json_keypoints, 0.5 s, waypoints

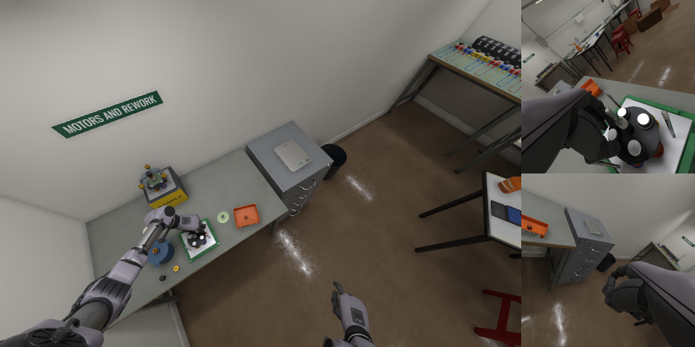R 231 -251 246, 0 -1 -100, 100 0 0, 0, tips 32 78 94, 26 110 121, 5 41 64, -11 37 59, -27 36 54. L 325 396 67, 0 0 -100, -41 91 0, 27, tips 15 -26 125, 22 -68 125, 5 -68 125, -11 -40 66, -27 -38 59. Base. Camera 223 21 1019, 47 15 -87, 31 -95 0
{"right": {"points": [231.7, -250.5, 365.9, 221.3, -251.2, 246.0, 241.3, -251.1, 245.9], "thumb": [32.5, 78.2, 94.3], "index": [26.4, 109.7, 121.3], "middle": [5.0, 40.6, 63.9], "ring": [-11.2, 37.4, 58.7], "little": [-26.9, 36.3, 54.3]}, "left": {"points": [324.9, 396.3, 187.5, 315.5, 417.9, 67.5, 334.8, 374.6, 67.5], "thumb": [15.0, -25.7, 124.6], "index": [22.4, -68.3, 125.5], "middle": [5.0, -68.0, 125.1], "ring": [-11.3, -39.9, 66.0], "little": [-27.1, -38.1, 59.2]}, "base": [0.0, 0.0, 0.000]}

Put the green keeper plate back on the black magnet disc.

{"right": {"points": [231.6, -250.3, 365.9, 221.2, -251.0, 245.9, 241.2, -250.9, 245.9], "index": [26.8, 109.8, 121.3], "middle": [5.0, 40.1, 64.1], "ring": [-11.1, 37.9, 58.4], "little": [-26.6, 36.3, 54.2]}, "left": {"points": [324.1, 396.7, 260.6, 314.4, 418.4, 140.6, 333.9, 374.8, 140.6], "thumb": [15.0, -25.0, 124.6], "index": [22.8, -68.6, 125.5], "middle": [5.0, -67.8, 125.0], "ring": [-11.3, -39.9, 66.2], "little": [-27.2, -38.1, 59.3]}}
